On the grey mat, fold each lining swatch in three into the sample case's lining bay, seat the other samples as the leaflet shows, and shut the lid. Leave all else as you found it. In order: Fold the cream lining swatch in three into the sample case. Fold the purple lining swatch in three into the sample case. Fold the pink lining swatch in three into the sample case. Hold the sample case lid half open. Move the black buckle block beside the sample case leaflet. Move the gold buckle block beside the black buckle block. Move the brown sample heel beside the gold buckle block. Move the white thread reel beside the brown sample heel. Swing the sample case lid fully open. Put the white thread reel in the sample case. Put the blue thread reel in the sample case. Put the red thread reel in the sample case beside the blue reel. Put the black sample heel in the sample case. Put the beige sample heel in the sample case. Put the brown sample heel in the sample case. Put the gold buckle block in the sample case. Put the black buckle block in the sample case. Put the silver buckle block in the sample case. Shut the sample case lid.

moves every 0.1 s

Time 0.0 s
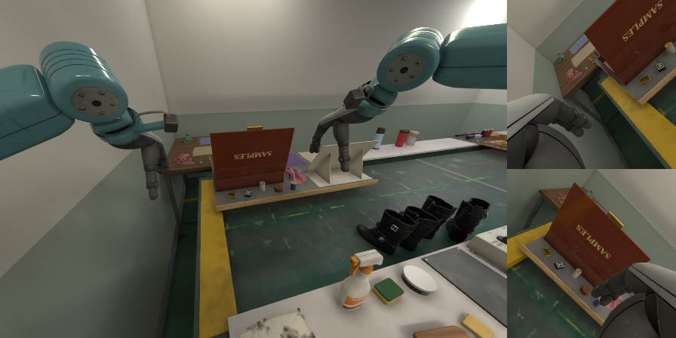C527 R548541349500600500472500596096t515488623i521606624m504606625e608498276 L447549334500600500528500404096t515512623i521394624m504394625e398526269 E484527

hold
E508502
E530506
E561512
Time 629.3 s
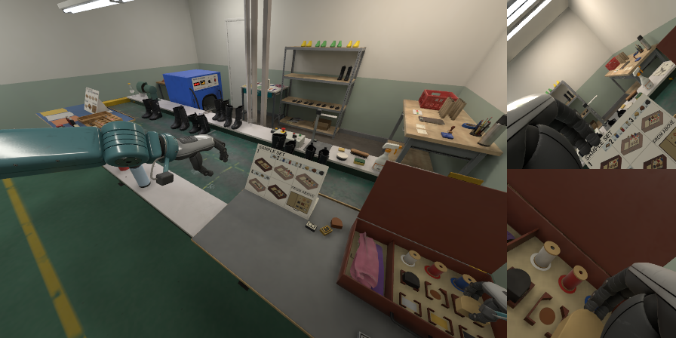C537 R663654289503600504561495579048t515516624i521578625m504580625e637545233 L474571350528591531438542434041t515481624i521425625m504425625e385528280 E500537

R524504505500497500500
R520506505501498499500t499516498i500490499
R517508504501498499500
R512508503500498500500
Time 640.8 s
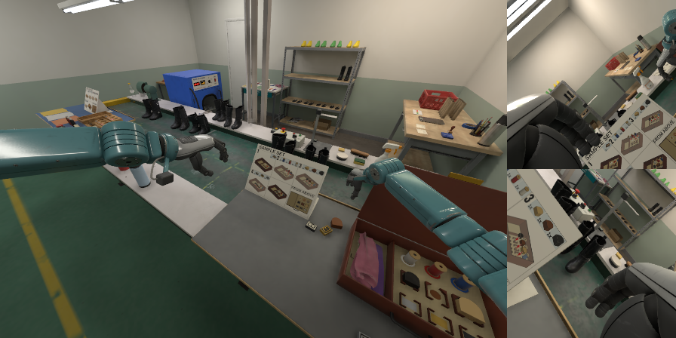C537 R605626381501600504525496597062t515508625i521586626m504586625e606576283 L474571350528591531438542434041t515481624i521425625m504425625e385528280 E500537

R502500508
hold
hold
hold
hold
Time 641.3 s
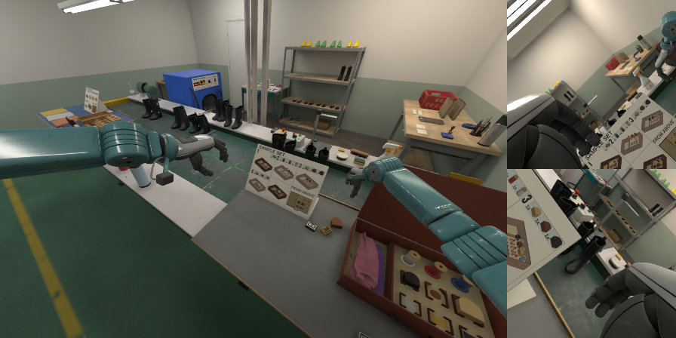C537 R606626383501600504525495597062t515508625i521586626m504586625e604575285 L474571350528591531438542434041t515481624i521425625m504425625e385528280 E500537

R500501500 L500501500
R500505500e499507500 L500505500e499512501
R500511500e498515500 L500511500e497525501
R500517500e498523500 L500517500e497534501
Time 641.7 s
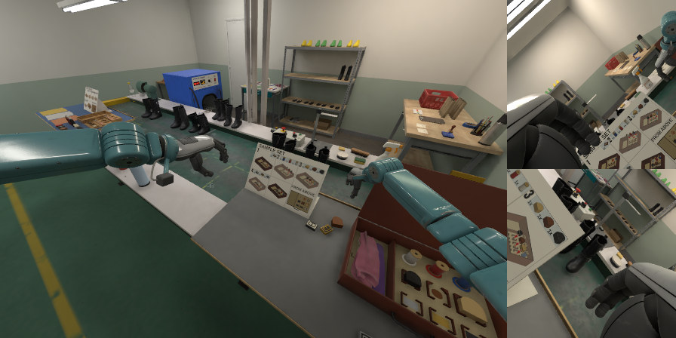C537 R606626383501600504525495597062t515508625i521586626m504586625e603575284 L474572350528591531438542434041t515481624i521425625m504425625e384531280 E500537

R500521501e497527500 L500521501e498537502
R500526500e496529500 L500526501e498540502
R500527500e497527500 L500527500e498538502
R500524500e498525500 L500524500e499534501
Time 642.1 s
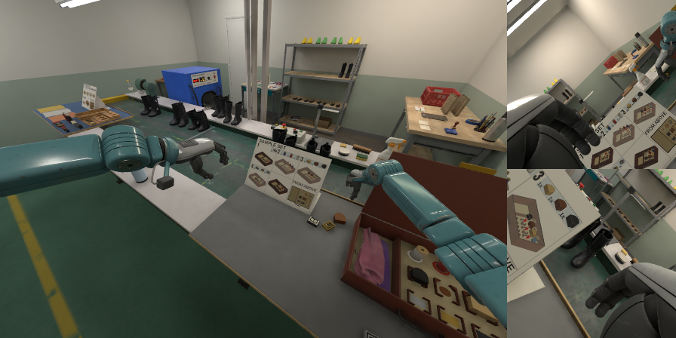C537 R606628382501600504525495597062t515508625i521586626m504586625e602577283 L474574349528591531438542434041t515481624i521425625m504425625e384538280 E500537

R500520500e499523500 L500519500e499529501
R500519500e500523500 L500519500e499527501
R501521500e500524500 L500521500e499528502
R501521500e500525500 L500522500e499530502
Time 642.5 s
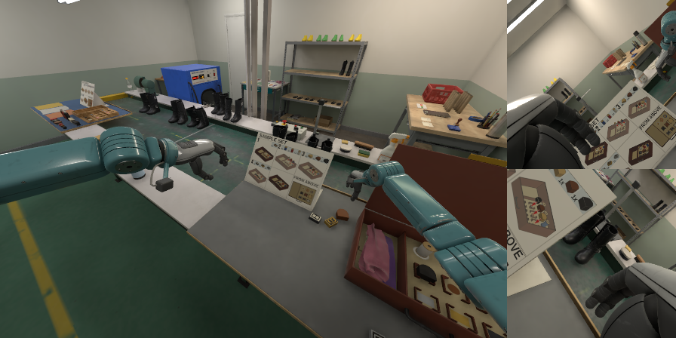C537 R606628380501600504525495597062t515508625i521586626m504586625e602579282 L474574348528591531438542434041t515481624i521425625m504425625e383541279 E500537

R500521501e500524500 L500521500e500530502
R499520500e500524500 L500520500e500529502
R500520500e500524500 L500520500e500528502
R500520500e500524500 L500520500e500529502
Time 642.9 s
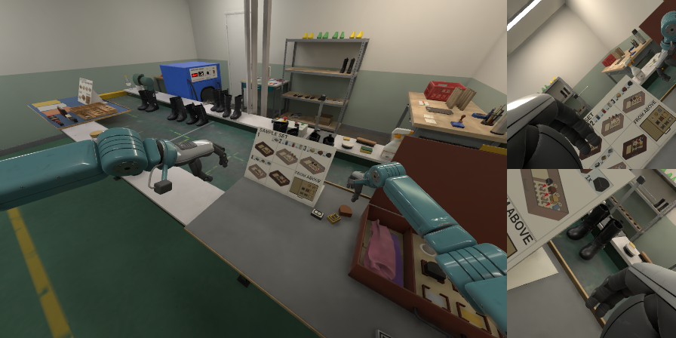C537 R606628379501600504525495597062t515508625i521586626m504586625e602580281 L474573346528591531438542434041t515481624i521425625m504425625e383545278 E500537

R500520500e500524500 L500520500e500529502
R500519500e500524500 L500519500e500529502
R500519500e500525500 L500519500e500530503
R500516500e501525500 L500517500e501530503
